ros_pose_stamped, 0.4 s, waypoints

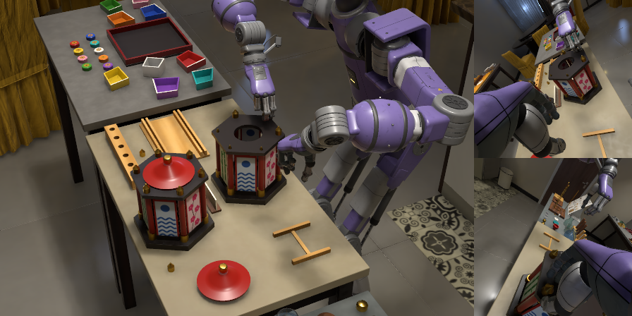R 340 23 165, 0 0 -100, 16 99 0, 31, tips 15 24 124, 24 70 125, 6 70 125, -10 40 66. L 416 366 222, 0 0 -100, -36 93 0, 32, tips 15 -23 125, 24 -70 126, 7 -70 126, -10 -40 66. Base. Camera 1036 1502 1270, -30 -73 -61, -92 39 -2
right_pose: {position: {x: 0.3395, y: 0.0233, z: 0.1648}, orientation: {x: -0.082, y: -0.997, z: 0.002, w: 0.002}}
right_gripper: {position: 0.0311}
right_thumb: {thumb_x: 0.0151, thumb_y: 0.0236, thumb_z: 0.1239}
right_index: {index_x: 0.0238, index_y: 0.0696, index_z: 0.1255}
right_middle: {middle_x: 0.0059, middle_y: 0.0698, middle_z: 0.1252}
right_ring: {ring_x: -0.0098, ring_y: 0.0400, ring_z: 0.0656}
left_pose: {position: {x: 0.4162, y: 0.3658, z: 0.2222}, orientation: {x: -0.181, y: 0.984, z: 0.000, w: 0.000}}
left_gripper: {position: 0.0321}
left_thumb: {thumb_x: 0.0153, thumb_y: -0.0232, thumb_z: 0.1247}
left_index: {index_x: 0.0241, index_y: -0.0703, index_z: 0.1255}
left_middle: {middle_x: 0.0066, middle_y: -0.0703, middle_z: 0.1258}
left_ring: {ring_x: -0.0100, ring_y: -0.0398, ring_z: 0.0657}
base: {forward: 0.0000, left: 0.0000, turn_left: 0.000}

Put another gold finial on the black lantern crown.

right_pose: {position: {x: 0.3763, y: 0.0076, z: 0.2048}, orientation: {x: -0.157, y: -0.988, z: 0.002, w: 0.002}}
right_gripper: {position: 0.0313}
right_thumb: {thumb_x: 0.0153, thumb_y: 0.0234, thumb_z: 0.1240}
right_index: {index_x: 0.0237, index_y: 0.0693, index_z: 0.1255}
right_middle: {middle_x: 0.0059, middle_y: 0.0699, middle_z: 0.1251}
right_ring: {ring_x: -0.0099, ring_y: 0.0408, ring_z: 0.0650}
left_pose: {position: {x: 0.4167, y: 0.3646, z: 0.2228}, orientation: {x: -0.181, y: 0.984, z: 0.000, w: 0.000}}
left_gripper: {position: 0.0320}
left_thumb: {thumb_x: 0.0155, thumb_y: -0.0228, thumb_z: 0.1247}
left_index: {index_x: 0.0241, index_y: -0.0698, index_z: 0.1255}
left_middle: {middle_x: 0.0066, middle_y: -0.0699, middle_z: 0.1258}
left_ring: {ring_x: -0.0100, ring_y: -0.0403, ring_z: 0.0640}
base: {forward: -0.0001, left: 0.0001, turn_left: 0.000}
